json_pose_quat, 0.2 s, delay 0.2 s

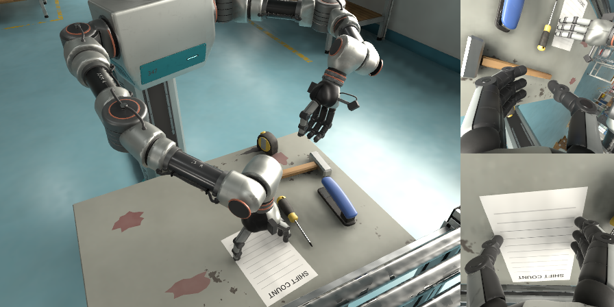R 725 -168 16, 0 0 -100, 16 99 0, 116, tips 0 -68 145, 23 66 146, 0 66 146, -23 66 146. L 624 107 173, 2 -58 -81, 3 -81 58, 34, tips 0 27 145, 23 -25 146, 0 -25 146, -23 -25 146. Base. Camera 1105 -546 762, -60 47 -64, 64 77 -4
{"right": {"position": [0.725, -0.168, 0.016], "rotation": [0.001, 0.079, 0.997, 0.001], "gripper": 0.116, "thumb": [0.000, -0.068, 0.145], "index": [0.023, 0.066, 0.146], "middle": [0.000, 0.066, 0.146], "ring": [-0.023, 0.066, 0.146]}, "left": {"position": [0.624, 0.107, 0.173], "rotation": [0.304, 0.952, 0.019, 0.007], "gripper": 0.034, "thumb": [0.000, 0.027, 0.145], "index": [0.023, -0.025, 0.146], "middle": [0.000, -0.025, 0.146], "ring": [-0.023, -0.025, 0.146]}, "base": [0.000, 0.000, 0.000]}

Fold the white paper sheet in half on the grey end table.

{"right": {"position": [0.695, -0.190, 0.013], "rotation": [-0.001, -0.063, 0.998, -0.002]}, "left": {"position": [0.625, 0.101, 0.170], "rotation": [0.313, 0.950, 0.018, 0.008], "thumb": [0.000, 0.027, 0.144]}}
